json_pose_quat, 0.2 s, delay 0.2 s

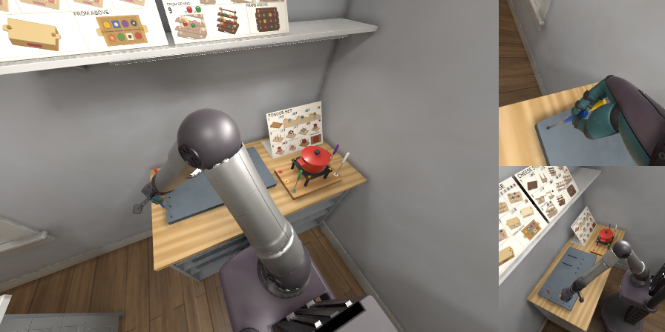R 492 342 192, 4 3 -100, 77 64 5, 2, tips 15 37 124, 24 50 125, 6 58 125, -10 38 58, -22 41 52. Base. Camera 14 125 831, 60 -26 -76, -39 -92 0
{"arm": {"position": [0.492, 0.342, 0.192], "rotation": [0.012, 0.423, 0.906, 0.025], "gripper": 0.002, "thumb": [0.015, 0.037, 0.124], "index": [0.024, 0.050, 0.125], "middle": [0.006, 0.058, 0.125], "ring": [-0.010, 0.038, 0.058], "little": [-0.022, 0.041, 0.052]}, "base": [0.000, 0.000, 0.000]}

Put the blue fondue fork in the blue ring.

{"arm": {"position": [0.493, 0.340, 0.222], "rotation": [0.012, 0.424, 0.905, 0.024], "gripper": 0.000, "thumb": [0.016, 0.046, 0.121], "index": [0.023, 0.047, 0.123], "middle": [0.006, 0.053, 0.123], "ring": [-0.010, 0.039, 0.058], "little": [-0.021, 0.041, 0.052]}}
